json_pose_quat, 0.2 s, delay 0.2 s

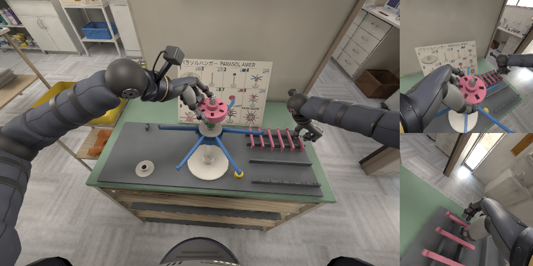R 565 -443 58, 0 0 -100, -7 -100 0, 20, tips 15 29 124, 23 65 125, 6 63 125, -10 40 67, -21 39 59. L 470 -24 314, -15 -65 -75, -97 23 0, 53, tips 16 -2 125, 15 -94 126, 7 -44 63, -10 -42 56, -22 -42 51. Base. Head 0 51. Camera 126 0 627, 63 0 -78, 0 -100 0
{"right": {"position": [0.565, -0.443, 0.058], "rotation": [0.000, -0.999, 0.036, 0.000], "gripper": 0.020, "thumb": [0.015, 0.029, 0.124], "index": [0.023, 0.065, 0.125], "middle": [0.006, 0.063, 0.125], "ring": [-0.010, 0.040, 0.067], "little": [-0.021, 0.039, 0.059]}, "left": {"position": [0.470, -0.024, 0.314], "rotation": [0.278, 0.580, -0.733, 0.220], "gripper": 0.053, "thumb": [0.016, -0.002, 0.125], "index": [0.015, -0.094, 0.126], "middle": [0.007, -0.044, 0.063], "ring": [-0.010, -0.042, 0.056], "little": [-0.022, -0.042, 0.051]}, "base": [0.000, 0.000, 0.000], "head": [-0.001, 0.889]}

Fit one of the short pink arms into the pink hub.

{"right": {"position": [0.565, -0.443, 0.049], "rotation": [0.000, -0.999, 0.036, -0.001], "gripper": 0.009, "thumb": [0.015, 0.035, 0.124], "index": [0.023, 0.059, 0.125], "middle": [0.006, 0.055, 0.125]}, "left": {"position": [0.470, -0.024, 0.313], "rotation": [0.279, 0.580, -0.733, 0.219], "gripper": 0.037, "thumb": [0.016, -0.021, 0.125], "index": [0.016, -0.074, 0.127], "little": [-0.021, -0.041, 0.052]}}
